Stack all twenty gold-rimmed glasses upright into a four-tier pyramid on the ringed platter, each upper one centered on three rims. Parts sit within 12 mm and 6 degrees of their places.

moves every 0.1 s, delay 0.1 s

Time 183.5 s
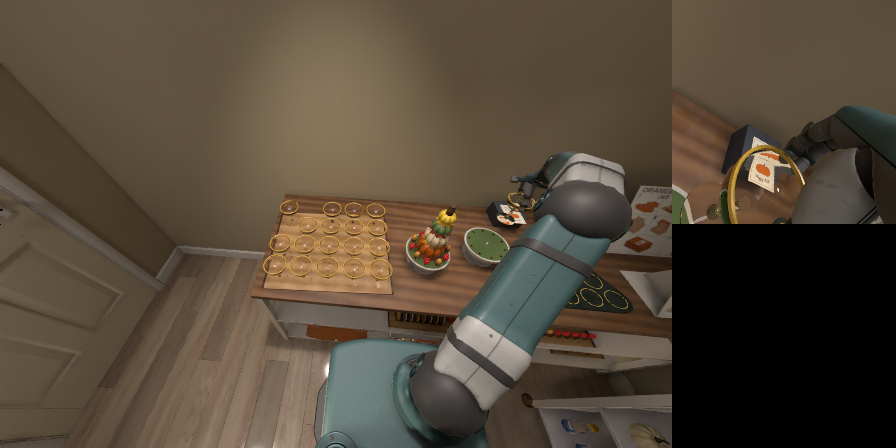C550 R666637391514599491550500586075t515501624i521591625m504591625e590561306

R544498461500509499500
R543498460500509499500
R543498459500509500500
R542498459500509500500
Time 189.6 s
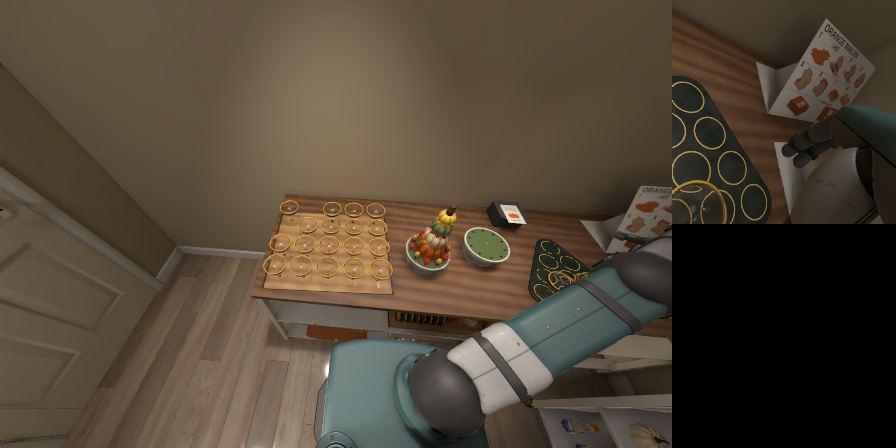C550 R721644339511599487580500561092t515493624i521600625m504600626e615578289

R492444503500500501500
R490444504
R487445504500499500500
R483447505501499500500
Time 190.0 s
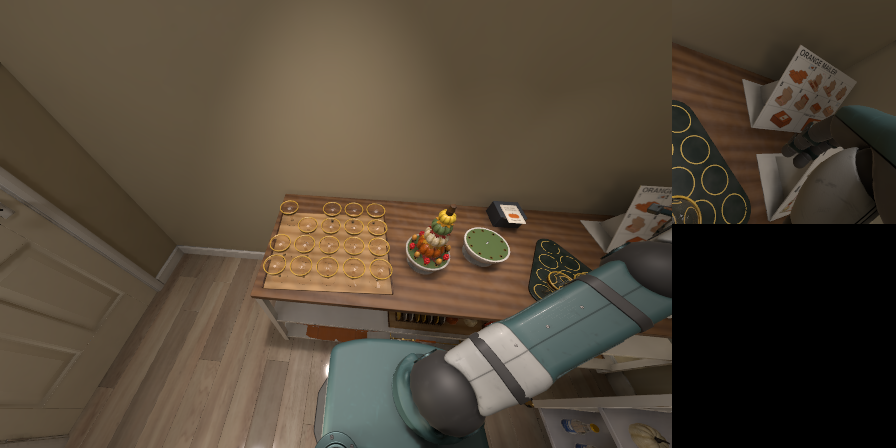C550 R717620340510599487579500561092t515493624i521600625m504600626e610570289

R479449507
R472454510501499501500
R464461512501498501500
R455475515502498501500
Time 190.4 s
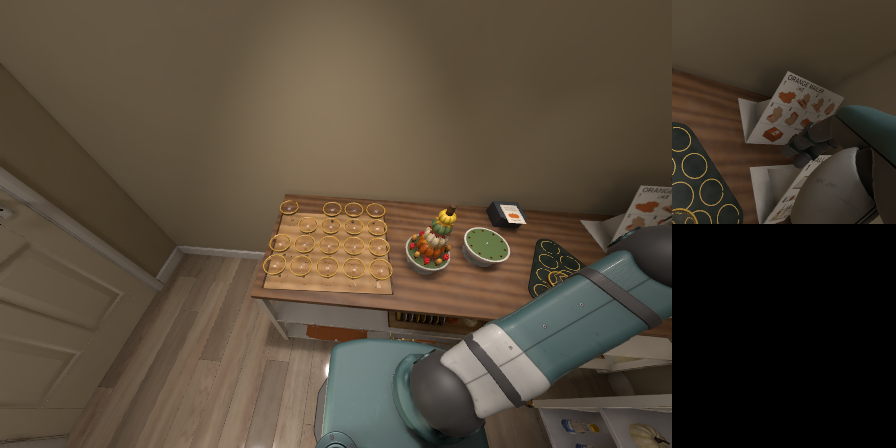C550 R705600344510599489578499563092t515493624i521600625m504600626e601559288

R449489517502497501500
R447500519502497502500
R447505519502496502500
R447507519502496502500
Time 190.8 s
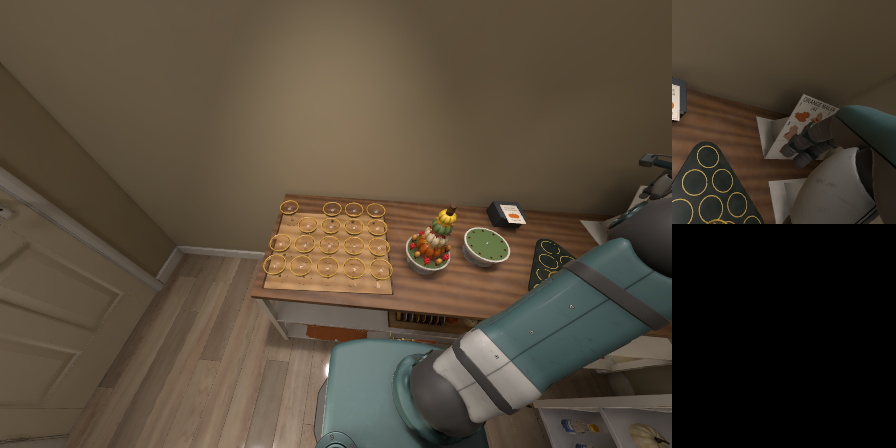C550 R680599352509599494574498567092t515493624i521600625m504600626e585545284

R446506519502496502500
R446506519502495502500
R446506520502495502500
R446506520502495502500
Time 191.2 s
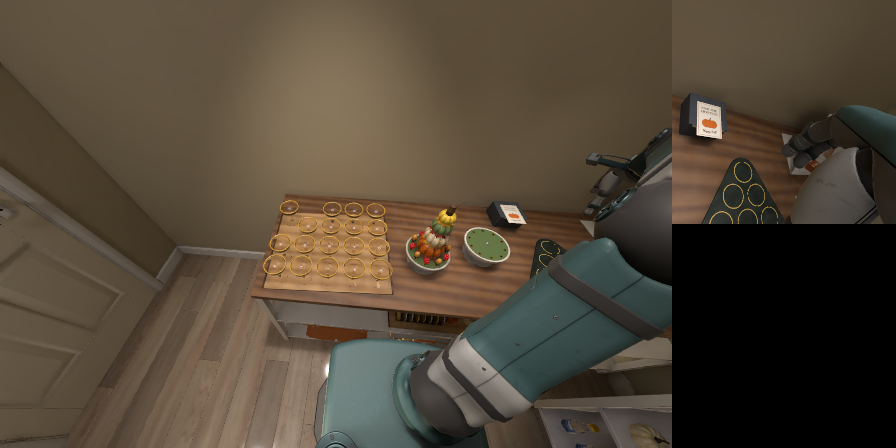C550 R660601359507600497570497571092t515493624i521600625m504600626e572537280

R445506520502494502500
R445506519502494502500
R445507519502494502500
R446507520502493503500
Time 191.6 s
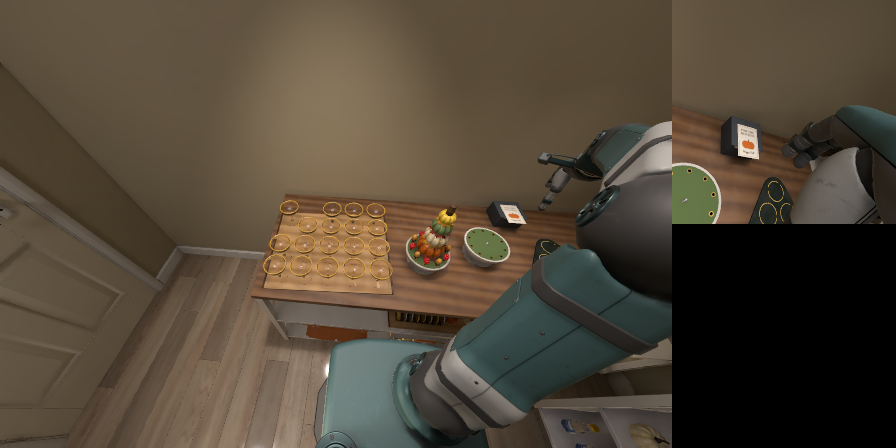C550 R636604367505600501563496578092t515493624i521600625m504600626e562533277

R446506520502493503500
R445506520502493503500
R445506520502492503500
R445506520501492502500
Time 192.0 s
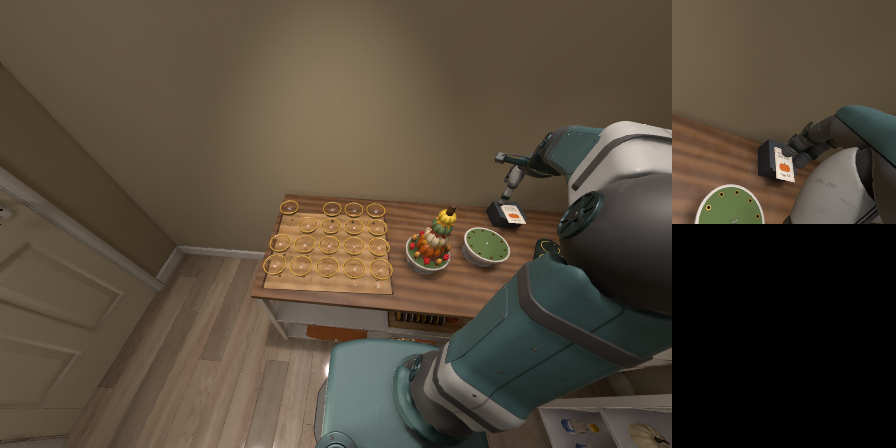C550 R613607374501600504554496584092t515493624i521600625m504600626e555532274

R445506520501492503500
R444507520502492503500
R444507520502491503500
R444506520501491503500
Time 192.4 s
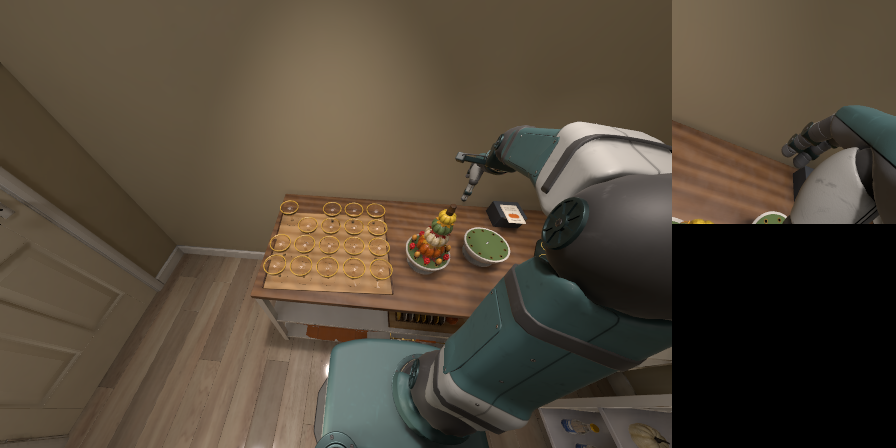C550 R590610382497600506543496590092t515493624i521600625m504600626e551531274

R445506520501491503500
R445506520501491503500
R445506519501492503500
R444506519501492503500
